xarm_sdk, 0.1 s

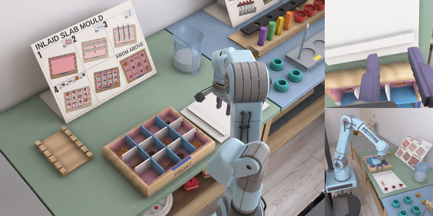R 387 -253 874, 0 0 -100, -100 -3 0, 32. Base. Camera -341 642 2014, 53 -46 -71, -65 -76 0
arm.set_servo_cartesian([387.0, -253.4, 873.8, -179.9, 0.0, -88.1])
arm.set_gripper_position(381)
base.move(0.0, 0.0, 0.0)

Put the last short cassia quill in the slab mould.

arm.set_servo_cartesian([391.4, -303.4, 868.8, -179.9, 0.0, -87.6])
base.move(0.0, -0.2, 0.0)
